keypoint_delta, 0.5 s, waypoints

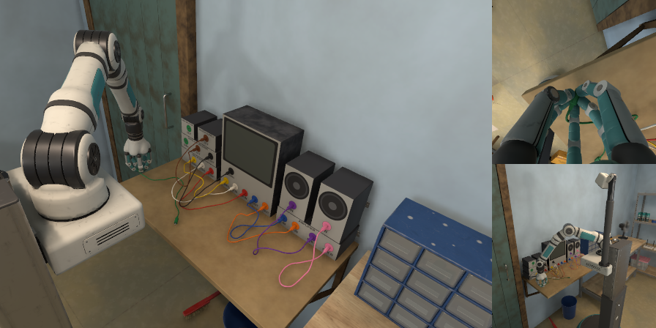R -404 800 1138, 0 100 0, 84 0 -54, 10, tips 0 -11 147, 19 -6 145, 7 10 148, -8 12 146, -12 -6 146. Base. Camera 853, 4 55 83, 100 -7 0

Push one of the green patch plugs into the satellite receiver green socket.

R578513529512500499488500501t500516491i481506489m486480484r512482487l520509487 B500500500
